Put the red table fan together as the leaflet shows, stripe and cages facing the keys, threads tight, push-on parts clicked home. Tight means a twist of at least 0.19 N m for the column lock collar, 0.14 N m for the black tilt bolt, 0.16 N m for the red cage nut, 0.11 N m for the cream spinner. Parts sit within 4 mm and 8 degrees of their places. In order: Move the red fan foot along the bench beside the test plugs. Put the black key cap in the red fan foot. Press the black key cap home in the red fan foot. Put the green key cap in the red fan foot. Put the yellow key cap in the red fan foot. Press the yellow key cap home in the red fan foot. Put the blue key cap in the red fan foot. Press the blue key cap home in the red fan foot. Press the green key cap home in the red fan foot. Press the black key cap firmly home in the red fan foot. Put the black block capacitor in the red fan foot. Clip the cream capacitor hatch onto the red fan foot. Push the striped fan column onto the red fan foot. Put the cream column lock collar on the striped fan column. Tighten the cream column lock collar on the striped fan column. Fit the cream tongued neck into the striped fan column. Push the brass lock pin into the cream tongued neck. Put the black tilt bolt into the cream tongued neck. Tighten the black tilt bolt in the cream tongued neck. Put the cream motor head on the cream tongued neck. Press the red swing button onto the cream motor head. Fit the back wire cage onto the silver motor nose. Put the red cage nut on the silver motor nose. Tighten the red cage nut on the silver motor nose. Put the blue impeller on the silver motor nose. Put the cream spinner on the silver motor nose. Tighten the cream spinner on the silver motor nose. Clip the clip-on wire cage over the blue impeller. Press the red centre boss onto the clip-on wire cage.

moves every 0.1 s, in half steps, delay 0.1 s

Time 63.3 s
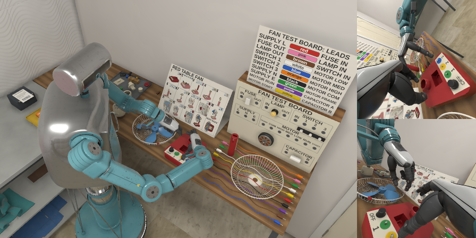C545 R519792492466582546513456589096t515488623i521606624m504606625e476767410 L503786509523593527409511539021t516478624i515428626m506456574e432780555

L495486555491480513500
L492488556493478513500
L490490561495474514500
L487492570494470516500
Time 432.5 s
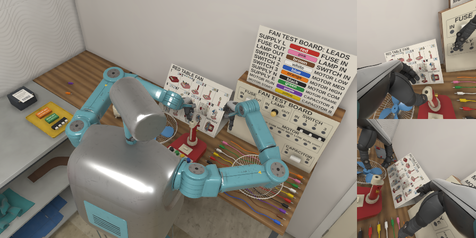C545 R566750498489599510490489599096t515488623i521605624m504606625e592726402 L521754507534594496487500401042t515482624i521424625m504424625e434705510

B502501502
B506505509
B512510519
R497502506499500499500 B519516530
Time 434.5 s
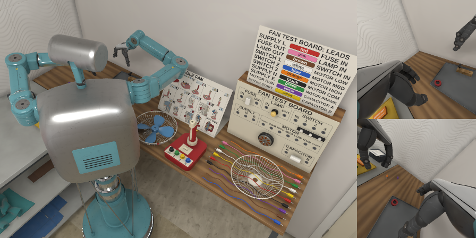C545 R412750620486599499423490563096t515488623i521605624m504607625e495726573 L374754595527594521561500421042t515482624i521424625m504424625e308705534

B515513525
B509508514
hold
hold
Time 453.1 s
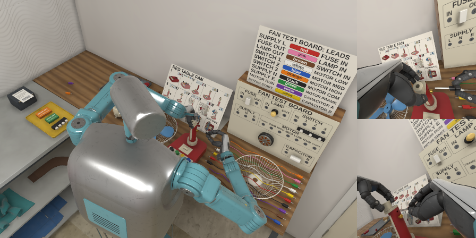C545 R547777495427517566558465574007t516534624i521556625m503555625e575764377 L525768507534594495486500401042t515482624i521424625m504424625e438713512

hold
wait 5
R499500501
hold
hold
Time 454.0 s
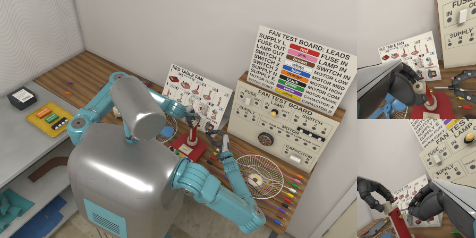C545 R547777496427517566558465573007t516534624i521556625m503555625e574765377 L525768507534594495486500401042t515482624i521424625m504424625e438713512

hold
Lt500495500i500505500m500505500
hold
Lt500495500i500505500m500506500
Lt500495500i500505500m500506500
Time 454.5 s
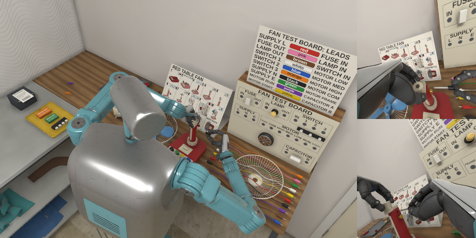C545 R547777496427517566558465573007t516534624i521556625m503555625e575765377 L525768507534594495486500401033t515477625i521429625m504429626e438713512

Rt500517494m501495498 Lt500496500i500505500m500506500
Lt500495500i500505500m500506500
Lt500495500i500505500m500506500
Lt500498500i500505500m500501500
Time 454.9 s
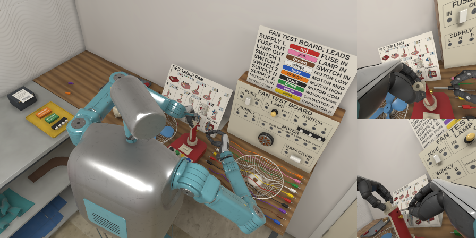C545 R547777496427517566558465573007t515534624i521556625m504556626e574765377 L525768507534594495486500401022t515473625i521435626m504435626e438713512

Li500501500m500502499
Lt500491498i500504499m501504498
Lt501485495i500508497m501507497
Lt501486496
Lt501486496i500508497m500507498
Rt502516494m501493497
hold
Li499508498
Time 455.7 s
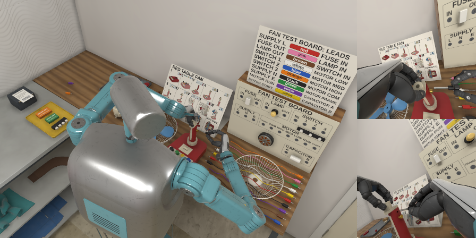C545 R547777496427517566558465573007t515534624i521556625m504556626e575765377 L525768507534594495486500401020t515471624i521437625m504436626e438713512

hold
R496500502
R492498503 L501500499
R487498505499502499500
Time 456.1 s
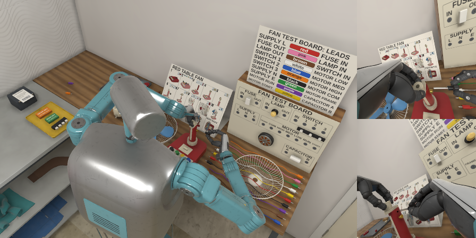C545 R546777496427517566558465573007t515534624i521556625m505556626e574765378 L525768507534594495486500401020t515471624i521437625m504436626e438713512

R486498503 L500500497
R490498502499502499500
R494498503499502499500 Lt502486496
Lt502484495i500510497m501508497
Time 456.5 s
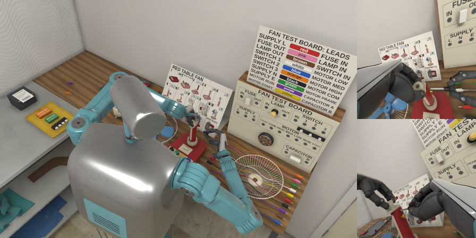C545 R544777497428518567559465573007t515534624i521556625m505556626e572767377 L525768507534594496486500401020t515471624i521437625m504436626e438713512

R499500499 Lt502482495i500511497
Lt502481494i499512496m500509496
hold
Lm500509497
hold
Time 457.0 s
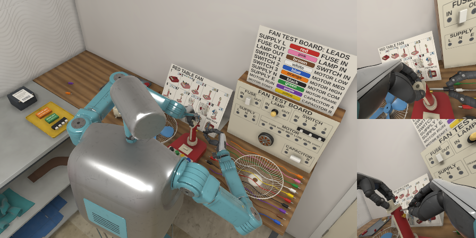C545 R543777497428518567559465573007t515534624i521556625m505556626e572767377 L525768507534594496486500401019t515471624i521437625m503436626e438713512

hold
R500500503
R499500504
hold
R499500501
hold
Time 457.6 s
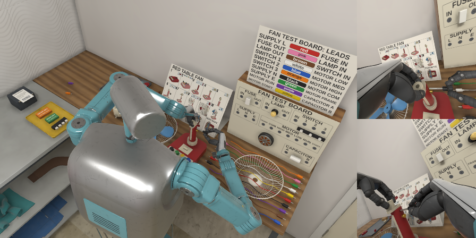C545 R543777497428518567559465573007t515534624i521556625m505556626e572768378 L525768507534594496486500401019t515471624i521437625m503436626e438713512

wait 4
R500502500
hold
hold
hold
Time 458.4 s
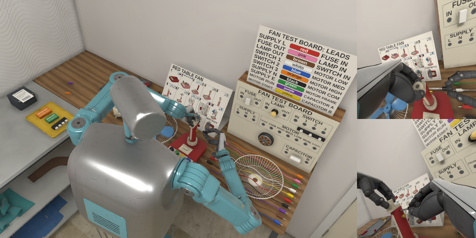C545 R543777498428519567559465573007t515534624i521556625m505556626e572768378 L525768507534594496486500401019t515471624i521437625m503436626e438713512

hold
R496500502
R494500503
R493500505
R494500503t503516495i500490496m500492496
R497500503
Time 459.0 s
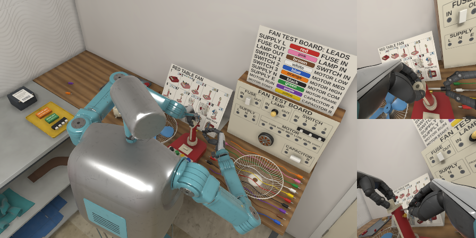C545 R542777498428518567559465573007t515534624i521556625m505556626e571769379 L525768507534594496486500401019t515471624i521437625m503436626e438713512

R499500501
hold
hold
hold
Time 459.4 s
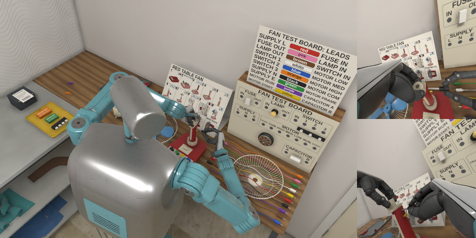C545 R542777499428518567559465573007t516534624i522556625m504555625e571769379 L525768507534594496486500401019t515471624i521437625m503436626e438713512

R494500503
R490500507
R489500509
R490500507
R493500505
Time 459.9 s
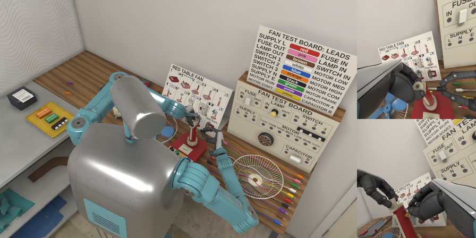C545 R540777500428518567559465573007t516534624i522556625m504555625e569771381 L525768507534594496486500401019t515471624i521437625m503436626e438713512

hold
hold
hold
hold
R492500506
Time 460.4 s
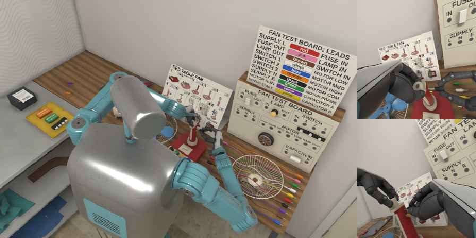C545 R539777501428518567559465573007t516534624i522556625m504555625e569771381 L525768507534594496486500401019t515471624i521437625m503436626e438713512

R485500511
R485500511501500501500
R490500507
hold
